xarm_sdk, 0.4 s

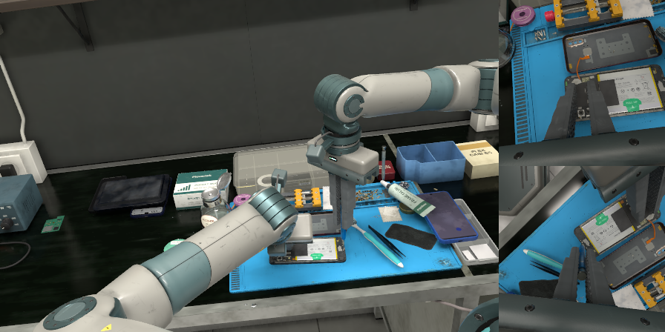R 505 -241 90, 0 0 -100, 100 -7 0, 10. L 609 -169 26, 40 -49 -77, -78 -63 0, 16. Camera 71 391 690, 63 -58 -51, -72 -68 -12
right.set_servo_cartesian([505.3, -240.7, 89.9, 179.9, 0.2, 85.7])
right.set_gripper_position(67)
left.set_servo_cartesian([608.9, -168.7, 26.2, -179.8, -39.3, -51.4])
left.set_gripper_position(109)

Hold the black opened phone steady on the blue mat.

right.set_servo_cartesian([506.0, -240.9, 83.7, 180.0, 0.3, 102.4])
right.set_gripper_position(3)
left.set_servo_cartesian([609.1, -168.5, 25.1, -179.7, -39.1, -51.5])
